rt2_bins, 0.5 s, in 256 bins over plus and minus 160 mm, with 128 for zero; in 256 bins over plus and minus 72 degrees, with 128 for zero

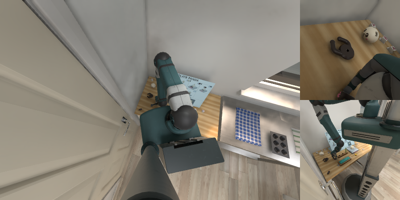R 336 36 17, -15 12 -98, 98 -12 -17, 6, tips 15 31 125, 16 59 126, 6 44 66. Base. Camera -5 163 1027, 36 -6 -93, -17 -98 0

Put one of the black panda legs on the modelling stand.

0 127 127 128 148 126 90 255 128 128 128 128 128 128 128 128 128 128 128 128
